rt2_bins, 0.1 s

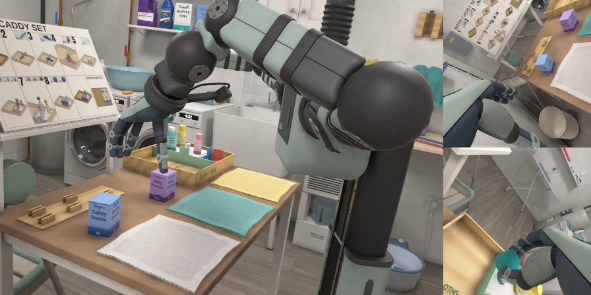R 460 -537 202, -6 -8 -99, 83 -56 0, 24, tips 12 20 104, 20 57 105, 5 56 105, -9 36 46. L 409 275 285, 0 0 -100, -76 64 0, 81, tips 13 10 103, 18 -89 104, 3 -89 105, -11 -90 102. Base. Camera 309 889 480, -4 -97 -25, -99 1 12

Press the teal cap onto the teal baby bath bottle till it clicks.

0 127 115 128 127 127 125 228 128 128 128 128 128 128 128 128 128 128 128 128 128 128 128 128 128 128 0 128 128 128 128 128 128 128 128 128 128 128 128 128 128 128
